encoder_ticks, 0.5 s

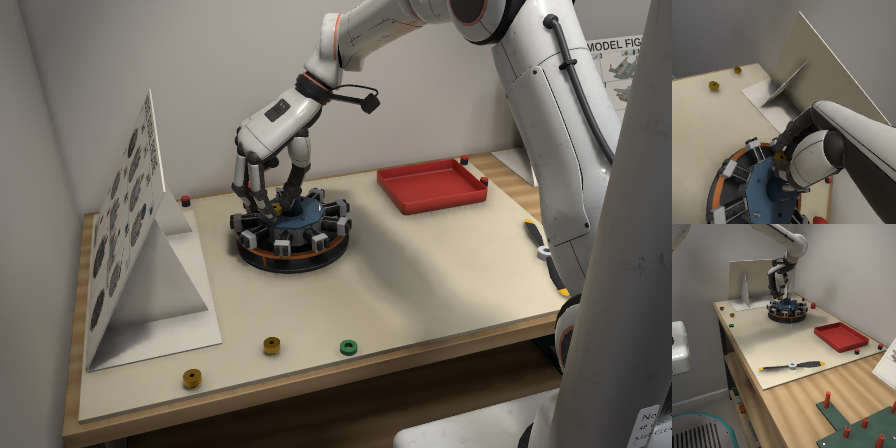R joints -7 36 80 18 81 -137, 660 212 119, 10 3 -99, -20 98 1, 13, tips 21 49 176, 34 81 179, 8 84 177, -15 61 80, -31 59 73. Torso joints 508. Base. Camera -248 370 628, 82 -24 -52, -29 -96 -2
1966,2454,2958,2256,2965,492,13,21,49,176,34,81,179,8,84,177,-15,61,80,-31,59,73,508,0,0,2048

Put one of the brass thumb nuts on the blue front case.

1964,2457,2956,2253,2961,492,0,24,69,169,31,69,174,8,75,173,-15,62,79,-31,59,73,508,0,0,2048
